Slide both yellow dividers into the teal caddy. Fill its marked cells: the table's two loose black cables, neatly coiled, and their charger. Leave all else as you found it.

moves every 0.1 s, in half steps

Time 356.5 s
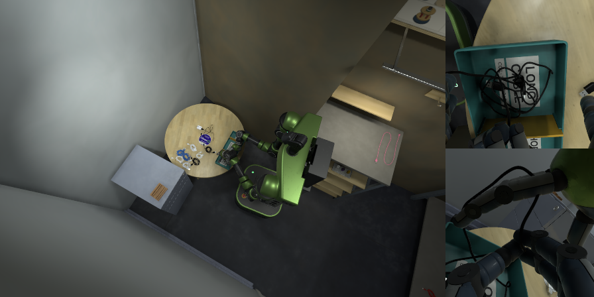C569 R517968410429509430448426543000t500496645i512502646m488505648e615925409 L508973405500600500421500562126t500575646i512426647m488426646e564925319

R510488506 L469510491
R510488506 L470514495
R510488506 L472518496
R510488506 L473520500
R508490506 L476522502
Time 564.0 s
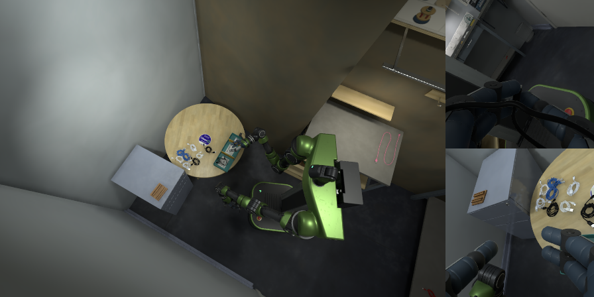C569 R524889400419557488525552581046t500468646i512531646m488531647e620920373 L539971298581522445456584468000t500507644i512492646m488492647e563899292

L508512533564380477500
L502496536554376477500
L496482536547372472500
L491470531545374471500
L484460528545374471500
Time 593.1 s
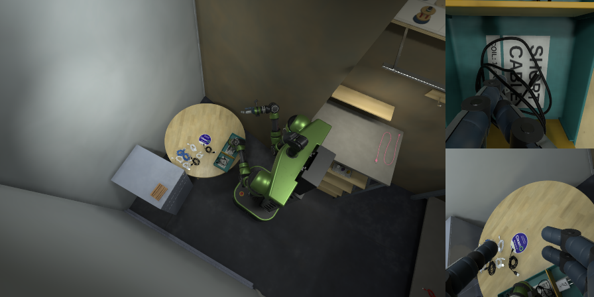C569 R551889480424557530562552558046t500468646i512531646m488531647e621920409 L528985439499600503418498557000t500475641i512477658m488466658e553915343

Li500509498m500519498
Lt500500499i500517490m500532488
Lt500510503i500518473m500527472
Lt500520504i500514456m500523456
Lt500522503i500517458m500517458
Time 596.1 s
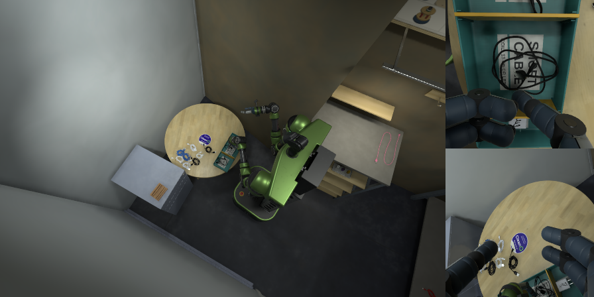C569 R551889480424557530562552558046t500468646i512531646m488531647e621920409 L529971438499600503418498557000t500500646i512489608m488489608e554916341

hold
hold
hold
L483512496498496500500
L466526494498494499500
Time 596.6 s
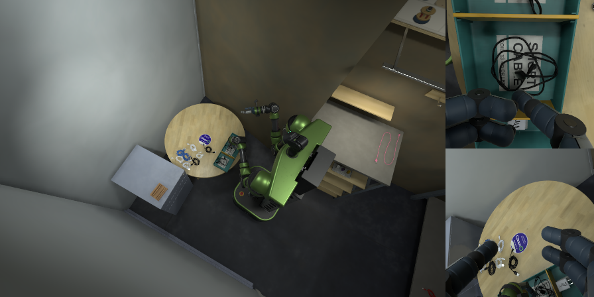C569 R551889480424557530562552558046t500468646i512531646m488531647e621920409 L527972438499600503417498556000t500500646i512489608m488489608e554916341

L455536492496492499500
L457538494496492499500
L470538495
L484540500
L497532505
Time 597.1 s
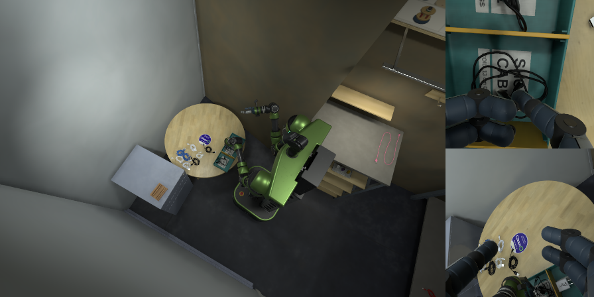C569 R551889480424557530562552558046t500468646i512531646m488531647e621920409 L520981438500600500415500552000t500500646i512489608m488489608e552915344

L505522513500500500500
L511508520
L514502523
L516498525
L517498527
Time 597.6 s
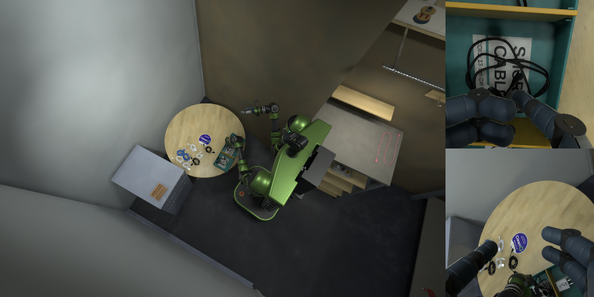C569 R551889480424557530562552558046t500468646i512531646m488531647e621920409 L523983442500600500415500552000t500500646i512489608m488489608e551913348

L516504525
L514508523
L513510522
L510512518
L507508513
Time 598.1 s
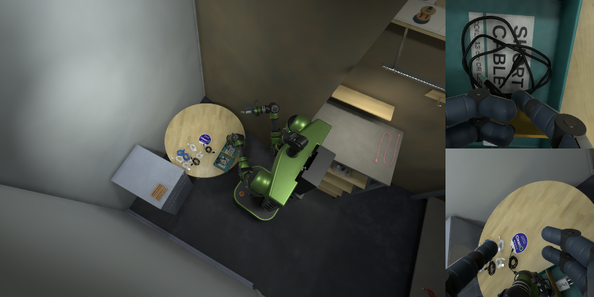C569 R551889480424557530562552558046t500468646i512531646m488531647e621920409 L525985447500600500415500552000t500500646i512489608m488489608e552911354

hold
L502500500
hold
hold
hold
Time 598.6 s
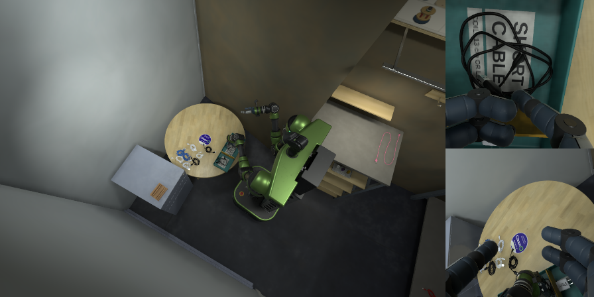C569 R551889480424557530562552558046t500468646i512531646m488531647e621920409 L526985448500600500415500552000t500500646i512489608m488489608e552910355

hold
hold
hold
hold
L500480498
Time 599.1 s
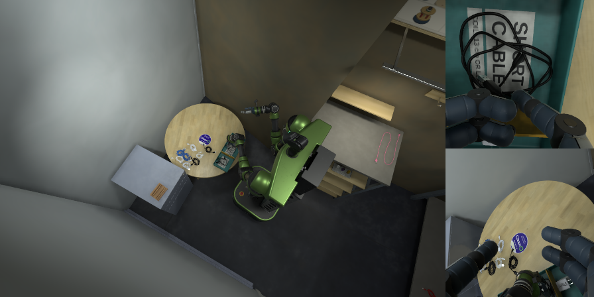C569 R551889480424557530562552558046t500468646i512531646m488531647e621920409 L526985448500600500415500552000t500500646i512489608m488489608e552910355

L499462496
L499442496
L498432492
L498418492
L497408488
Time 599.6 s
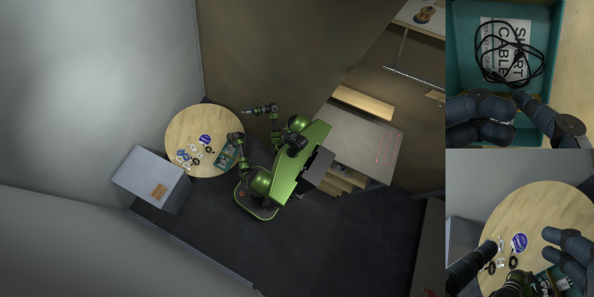C569 R551889480424557530562552558046t500468646i512531646m488531647e621920409 L525972447500600500415500552000t500500646i512489608m488489608e552912352

L496406474506502507500
L494412456512504516500
L493422436519506526500
L492430422522506532500
L492436414525506535500
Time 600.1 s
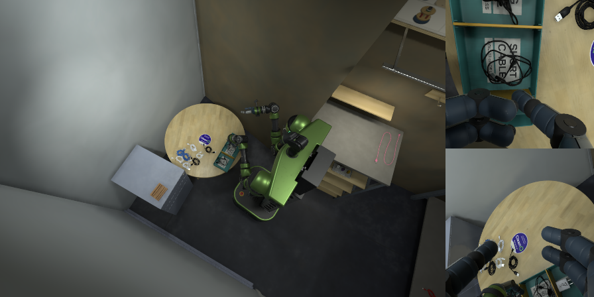C569 R551889480424557530562552558046t500468646i512531646m488531647e621920409 L524955437486598511418482554000t500500646i512489608m488489608e554917339

L491436412525506537500
L491436412527508537500
L489436412527508537500
L489438410527508537500
L489438412525508537500
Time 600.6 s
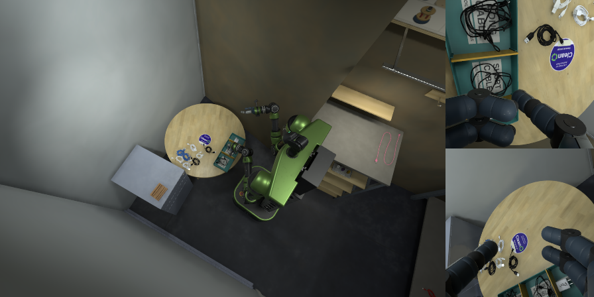C569 R551889480424557530562552558046t500468646i512531646m488531647e621920409 L521942419462587531429452552000t500500646i512489608m488489608e557920311

L489438412525508537500
L489438412525508537500
L489440412528506539500
L490444416527506537500
L494460440519506526500
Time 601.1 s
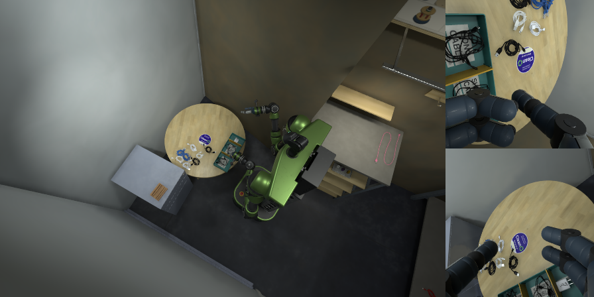C569 R551889480424557530562552558046t500468646i512531646m488531647e621920409 L518929401444568547448427543000t500500646i512489608m488489608e556915284

L498478467510504514500
hold
hold
hold
hold
Lt500504501i500499504m500499504
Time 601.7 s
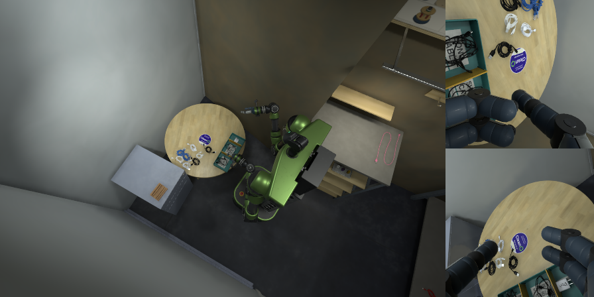C569 R551889480424557530562552558046t500468646i512531646m488531647e621920409 L518927399442565550451424542000t500500646i512489608m488489608e556913278

Lt500522506i500490521m500490521
Lt500544507i500467537m500467537
Lt500562500i500450533m500450533
Lt500551495i500448516m500448516
Lt500531494i500467503m500467503
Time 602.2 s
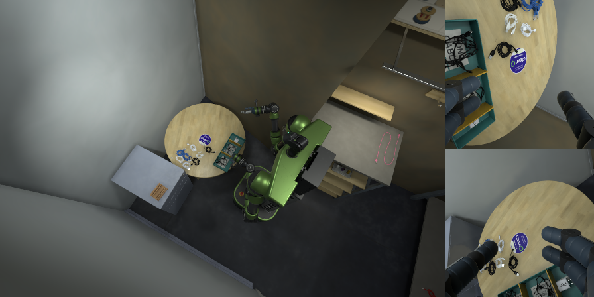C569 R551889480424557530562552558046t500468646i512531646m488531647e621920409 L518927399442565550451424542100t500559651i512442648m488442648e556913278

Lt500516495
Li500495499m500495499
hold
hold
hold
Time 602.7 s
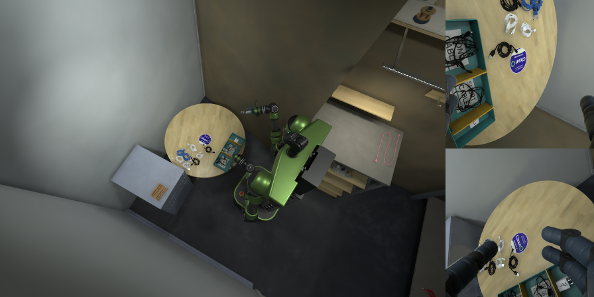C569 R551889480424557530562552558046t500468646i512531646m488531647e621920409 L518927399442565550451424542126t500575646i512426647m488426647e556913278

hold
hold
hold
hold
hold
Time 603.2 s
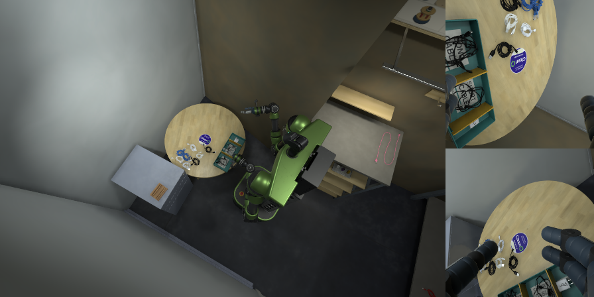C569 R551889480424557530562552558046t500468646i512531646m488531647e621920409 L518927399442565550451424542126t500575646i512426647m488426647e556913278

done
